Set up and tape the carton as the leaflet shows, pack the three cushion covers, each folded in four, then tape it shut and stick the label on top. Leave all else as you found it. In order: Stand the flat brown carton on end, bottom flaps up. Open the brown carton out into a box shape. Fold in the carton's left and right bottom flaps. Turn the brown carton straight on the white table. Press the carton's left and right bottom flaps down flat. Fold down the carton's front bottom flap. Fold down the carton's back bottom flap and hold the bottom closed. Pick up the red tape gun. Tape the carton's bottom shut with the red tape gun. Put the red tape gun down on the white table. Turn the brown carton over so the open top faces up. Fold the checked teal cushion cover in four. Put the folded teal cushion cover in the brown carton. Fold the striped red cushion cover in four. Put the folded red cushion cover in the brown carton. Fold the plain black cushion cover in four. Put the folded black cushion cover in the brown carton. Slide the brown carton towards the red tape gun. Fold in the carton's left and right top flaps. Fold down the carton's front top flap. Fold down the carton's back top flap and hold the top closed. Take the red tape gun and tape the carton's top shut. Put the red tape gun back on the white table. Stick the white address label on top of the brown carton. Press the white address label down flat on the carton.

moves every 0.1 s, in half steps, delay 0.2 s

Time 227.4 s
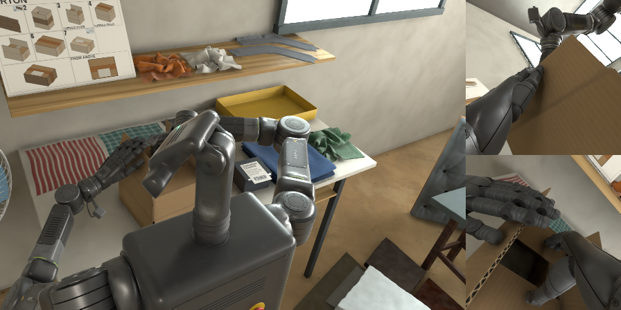C537 R465701502500600500437500578096t516492622i521606624m504606625r488607622l472604602e560655485 L447704491561548564467588465031t555396574i527354594m505347602r483355596l460377585e406713378

Li500507508
Rt499501500 Lt499500501i500507508r500501502
L502510498t499500501i500507508r500501502
Rt498501500 Lt500500501i500507508
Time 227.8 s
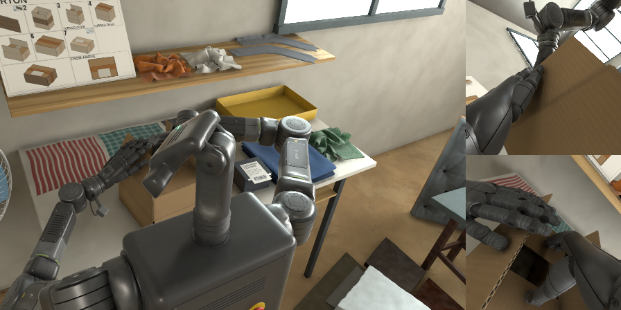C537 R466701502500600500437500578096t517492622i521606624m504606626r488607622l472604602e561655485 L448705492560550562465586463030t556396574i527356596m505347602r483355597l460377585e406712379

Lr500501501
hold
Rm499500499 Lt501501501i500507507
L500510498
Li500507507
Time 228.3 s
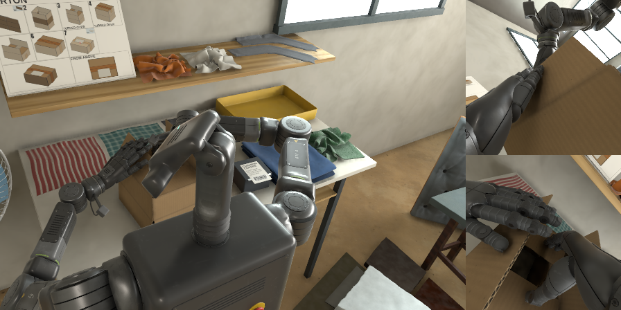C537 R466701502500600500437500578096t516492622i521606624m504606626r488607622l472604602e561655485 L449705492560550562465586463030t556396575i527356596m505347602r482355598l460377585e406712379

hold
Lt501500500r500500499
hold
Lt502501500
Rt498500500 Lt498499500r500499500
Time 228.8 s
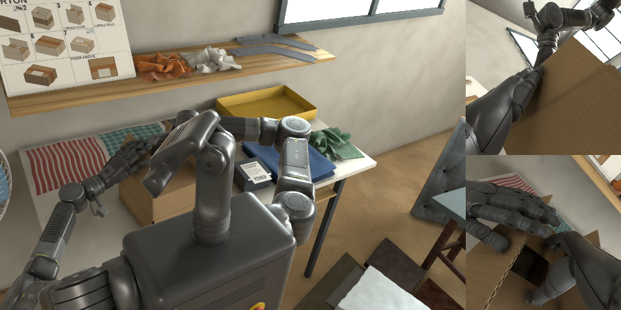C537 R466701502500600500437500578096t516492622i521606624m504607625r488607622l472604602e561655485 L449705492560551562465586463029t556396575i527358598m505347602r482356598l460377585e406712379

Lt498500500
Lt501500500
Rm500499501 Lt500501500
Li501506506r500500499
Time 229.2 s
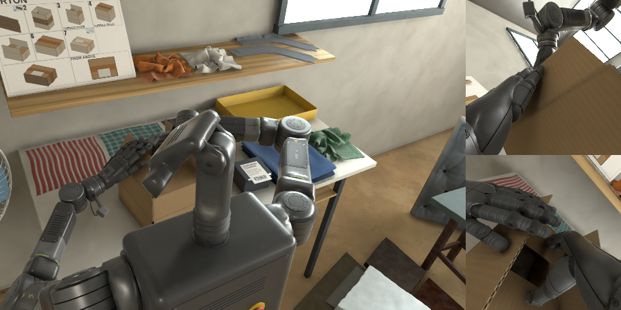C537 R466701502500600500437500578096t515492622i521606624m504607625r488607622l472604602e561655485 L449705492560551562465586463029t555396574i526357597m505347602r482354597l460377585e406712379

Lt499500500
Lt504501500r500501500
Li501506507
Rt500501500 Lt501500501i500506507r500500501
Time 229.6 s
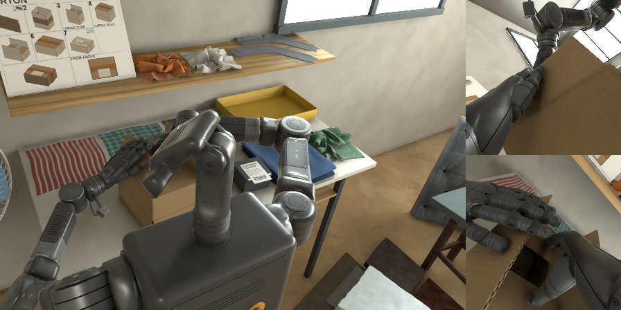C537 R466701502500600500437500578096t515492622i521606624m504606626r488607622l472604602e561655485 L449705492560551562465586463030t556397574i527358598m505347602r482355597l460377585e406712379

Lt497499501i500505506
hold
Rt500500501 Lt499500500
L502510500t501500500
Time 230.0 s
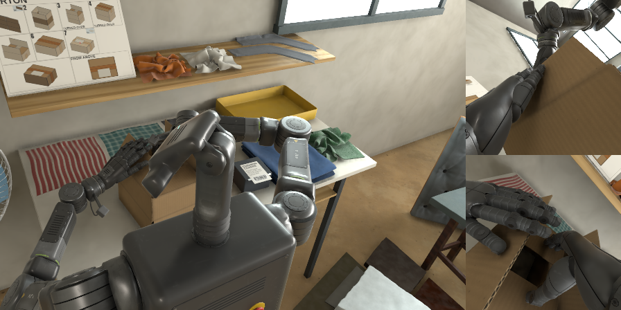C537 R466701502500600500437500578096t515492622i521606624m504606626r488607622l472604602e561655485 L449705492560551562465586463030t558397574i527357597m505347602r482355597l460377585e406712379

R502500502 L504514501t499500500
R504500501 L507516503
R504500501 L507516503
R504500501 L507516503t498500500
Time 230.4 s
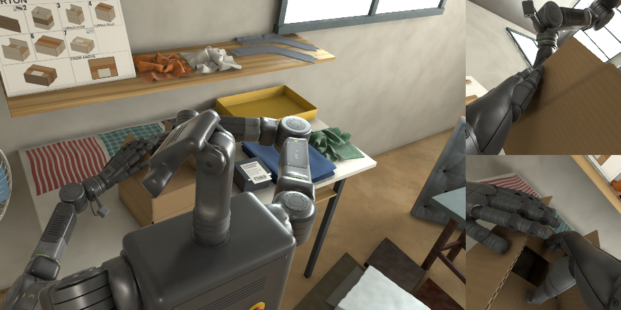C537 R466701503500600500437500578096t515492623i521606624m504606626r488607622l472604602e561655485 L449706492560551562465586463030t556396574i527356597m505347602r482355597l460377585e407712379

R504500501t500501500m500500499 L504516501
R504500501 L504516501t498500501
R504500501 L507514503
R502498502m499500500 L507512503t501500501i500505505
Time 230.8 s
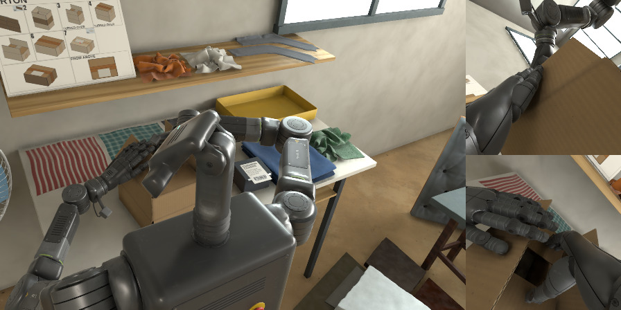C537 R467701503500600500437500578096t516492623i521606624m504606625r488607622l472604602e562655484 L450708493560551562465586463029t554396574i527357597m505347602r482355598l460377585e409713380

Lt500500501
hold
Rt499500500 Lt502501501i499503503
Rm500501501 Li499502502
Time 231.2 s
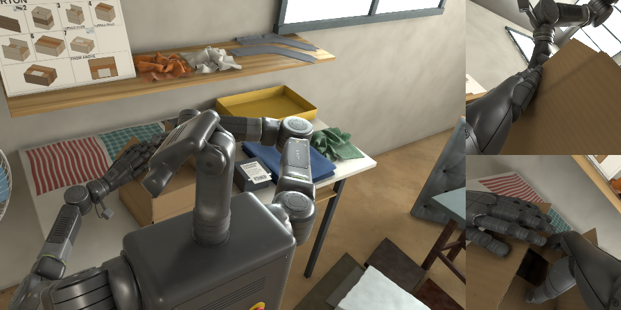C537 R467701504500600500437500578096t516492623i521606624m504606625r488607622l472604602e562655484 L451709494560551562465586463028t554395574i527359599m505347602r482355598l460377585e409714381

Lt503501501
Li499502502
Rt499501500 Lt501501501i500501502
Lt498500501
Lt499501502i499502502
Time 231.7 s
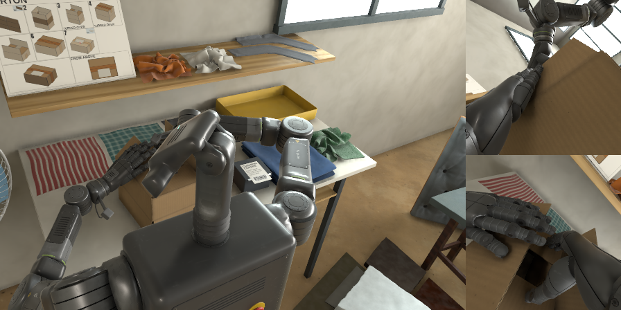C537 R467701504500600500437500578096t516492623i521606624m504606626r488607622l472604602e562655484 L451709494560551562465586463028t555395574i527358598m505347602r482355598l460377585e409714381

Rm501501500 Lt503502501i499505505
Lt504502501i499504504
Li500501501
hold
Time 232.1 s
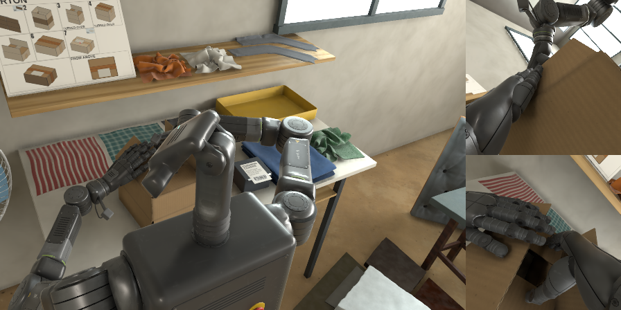C537 R467701504500600500438500578096t516492623i521606624m504606626r488607622l472604602e562655484 L451709493560551562465586463028t554395574i526358598m505347602r482355598l460377585e409714380

Rm500501499 Li499500500
Lt503502502
R502500498
Lt504503502i500501500
Rm500499500
Rt499500500 Lt503503502
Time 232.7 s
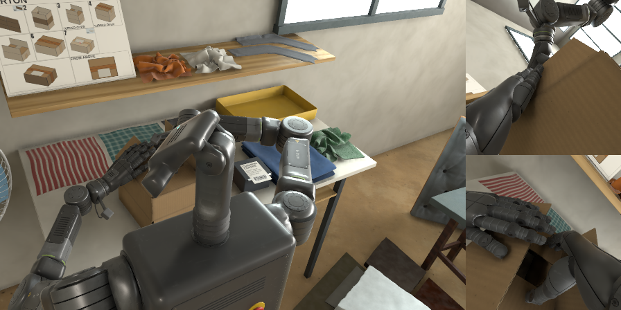C537 R467701504500600500437501578096t515492623i521606624m504607625r488607622l472604602e562655484 L451710494560551562465586463029t556396574i526357598m505347602r482355598l460377585e409714380

Rm500499501 L502502498i500501502
Li500501501
R500496498m500499501
R500488500 Lt500501502i500499500
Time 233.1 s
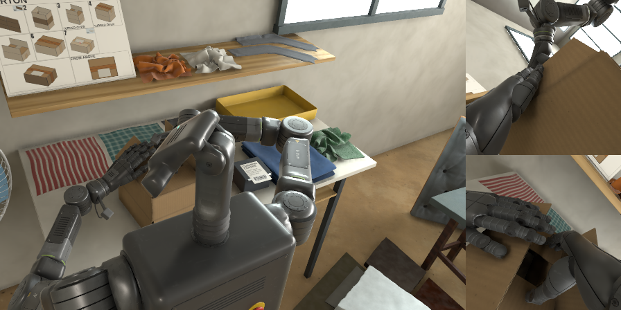C537 R467701503500600500437500578096t515492623i521606624m504607625r488607622l472604602e562655484 L451709493560551562465586463029t556397574i526358598m505347602r482355598l460377585e409714380

R502474500 Li500500501
R502456500 Lt500501503i500499500
R502444498t500498500 Lt502502503
R502440500t500496500 Li501499499
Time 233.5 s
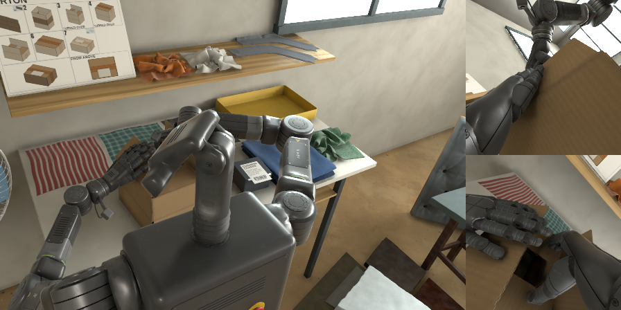C537 R467696504500600500438500578096t515492623i521606624m504606626r488607622l472604602e562653484 L451709493560551562465586463030t556396574i526357597m505347602r482355598l460377585e409714380

R502440502e500470498
R507442503e504472497 Lt503503503i500501500
R509444504e506474497 Lt503503502
R514444508
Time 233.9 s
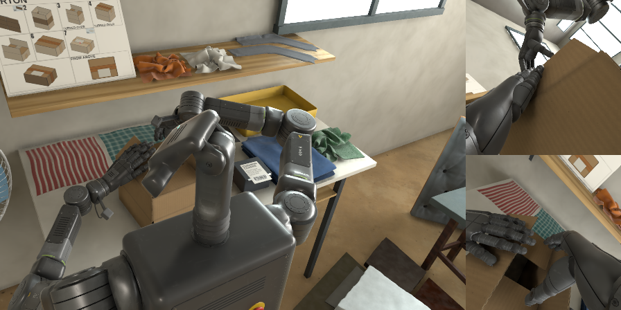C537 R468684504500600500437500578096t514488623i521606624m504606626r488607622l472604602e562647484 L451709493560551562465586463030t556396574i527356597m505347602r482355598l460377585e409714380

R514446512 Lt502503503
R514456510 Lt502502502
R511470506
hold
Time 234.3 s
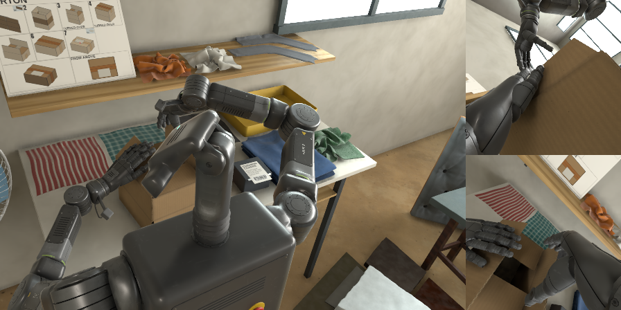C537 R471674506500600500437500578096t514488623i521606624m504606626r488607622l472604602e563643483 L451709493560551562465586463030t556397575i527357597m505347602r482355598l460377585e409714380

R502494500
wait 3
Lt501502502
R500496498
R498496498 Lt503502502
Lt504503502
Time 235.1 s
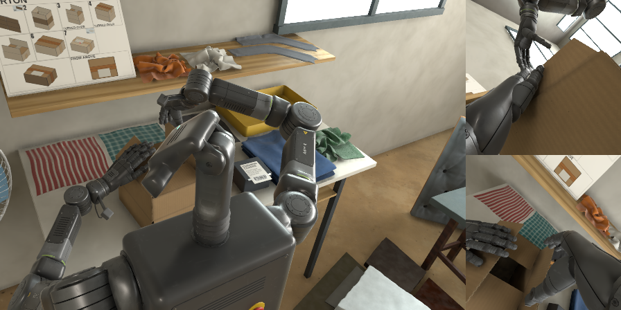C537 R471672507500600500437500578096t514488623i521606624m504606626r488607622l472604602e564642483 L451710493560551562465586463030t556397574i527357597m505347602r482355598l460377585e409714380

Lt503502502
Lt500502502
Lt500501502
hold
Lt502502502
L500502498t500501502
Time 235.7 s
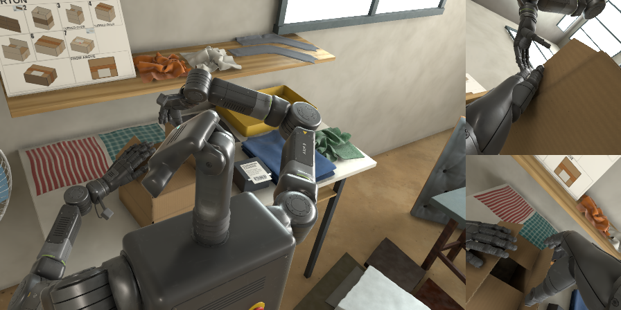C537 R471672507500600500437500578096t514488623i521606624m504606626r488607622l472604602e563642483 L451710493560551562465586463030t556396574i527357597m505347602r482355598l460377585e409714380

Lt499501502 B500499500
L497502496 B500498500
L495502497 B499497500
L491502496t499501502 B499496500
L491502496t500502502 B499495500
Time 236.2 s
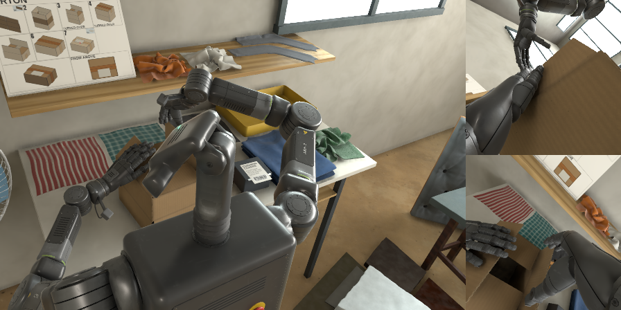C537 R472672507500600500437500578096t514488623i521606624m504606626r488607622l472604602e564642483 L451710493560551562465586463030t555396574i527357597m505347602r482355598l460377585e410714380

L489502494 B499494500
L487502494e489494494 B499493500
L484500493t503502502 B499492500
L482500493t496499502 B498491500
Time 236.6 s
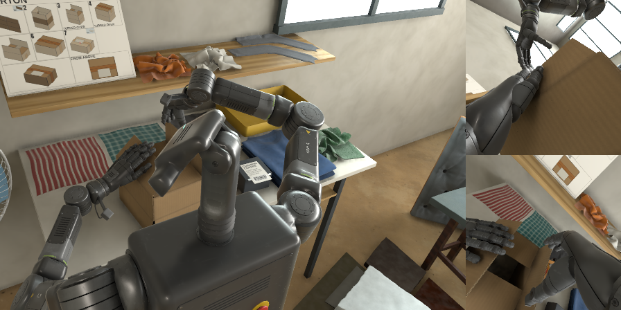C537 R474672508500600500437500578096t514488623i521606624m504606626r488607622l472604602e567642484 L451710493560551562465586463030t554397574i527357596m505347602r482355598l460377585e411713380

L480502491t501501501i500500501 B498491500
L480502489t499500501 B498490500
L478502490t498500501i500501502r500501501 B498489500
L476502490t499500501r500501501 B498488500
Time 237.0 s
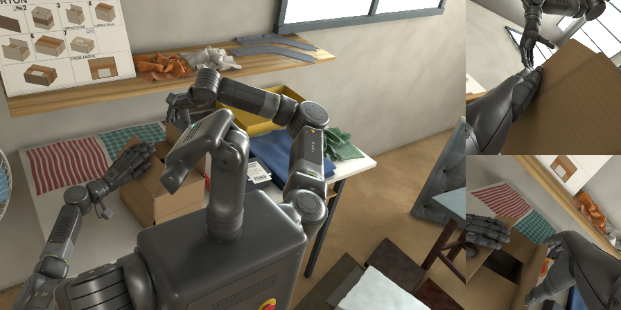C537 R478672510500600500437500578096t514488623i521606624m504606626r488607622l472604602e570642486 L451710493560551562465586463031t554396575i527355595m505347602r482355597l460377585e413713380

L475502488i501501501r500501500 B498487499
L474502489t499500501r500499499 B498486499
L474502489t498500501r500500499 B497486500
L471502487i500502502 B497486500
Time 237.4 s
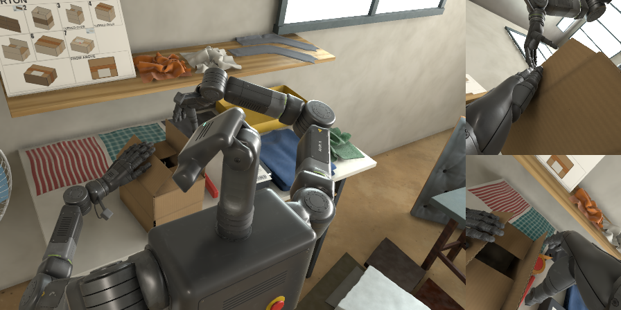C537 R483672511500600500438500578096t514488623i521606624m504606626r488607622l472604602e574642487 L451710493560551562465586464030t553396575i527355595m505347602r482355597l460377585e416712381

L471500485i500503503r500501501 B497485500
L469500485t498500500i500503504 B497484500
L469502487i500503504 B497484500
L469502485t500500499e486492488 B497484499
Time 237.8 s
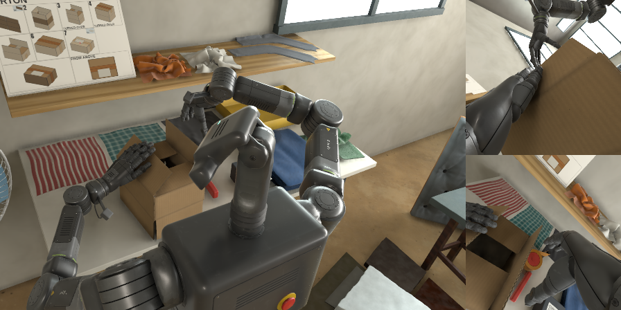C537 R490672514500600500438500578096t514488623i521606624m504606626r488607622l472604602e582642490 L451709493560551562465586463030t552396575i527355595m505347602r482355597l460377585e421712381

L467502486t503500500i500503503e484490489 B497484499
L467502486t504500500 B497484500
L467502486t503500500i500504504 B497483500
L467500486498498500500i500504505 B497483500
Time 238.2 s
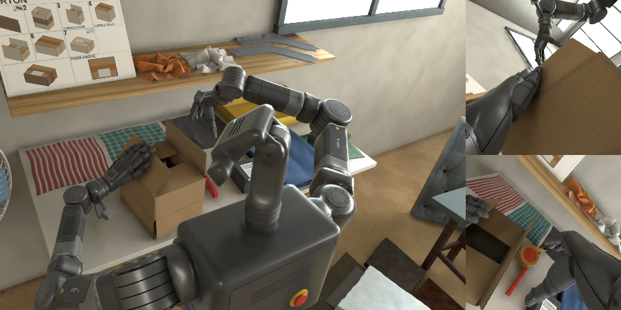C537 R497672517500600500438500578096t514488623i521606624m504606626r488607622l472604602e589642493 L451710493560551562465586464030t554396575i527355595m505347602r482355597l460377585e425710382

L467500484t502501500i500504505 B497483500
L465502484t501500500i500504505 B497483500
L467502486 B497483500
L467502486 B497483500
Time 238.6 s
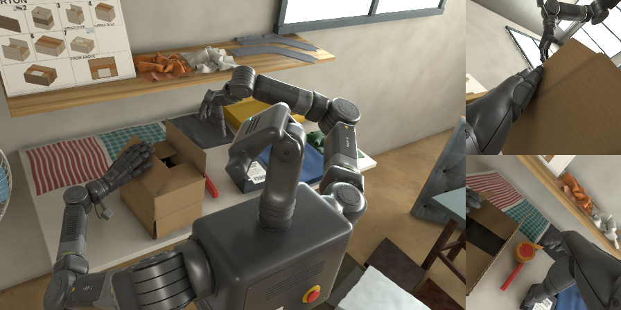C537 R504672519500600500438500578096t514488623i521606624m504606626r488607622l472604602e596642495 L451710493559551563465586463030t556396574i527356596m505347602r482355597l460377585e430709383

L467502486t498499500i499504504 B497484500
L467502486t496499500 B497484499
L467502486i499505505 B497484499
L469502485t502501500e487486496 B497485500
